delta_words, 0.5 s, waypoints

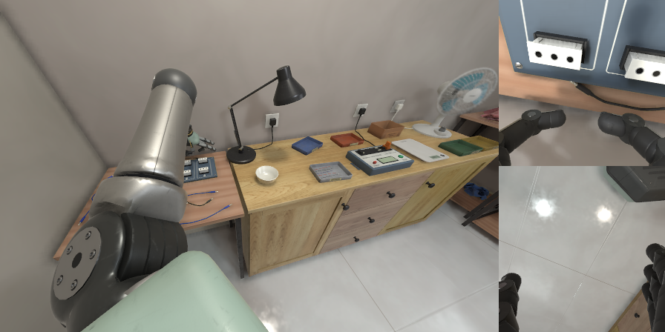R 481 556 -187, 0 100 0, -71 0 71, 126, tips 0 -75 145, 23 74 147, 0 74 147, -23 74 147. L -296 507 766, 1 95 31, -95 11 -30, 30, tips 0 25 129, 23 -103 129, 0 -23 131, -23 -103 129. Base. Head 45 38. Camera 551, 0 62 79, 100 0 0

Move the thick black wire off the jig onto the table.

R right 0 L right 1 down 45 away 10 tipaway 0 close 1t500500500i500500500m500500500r500500500 B500500500
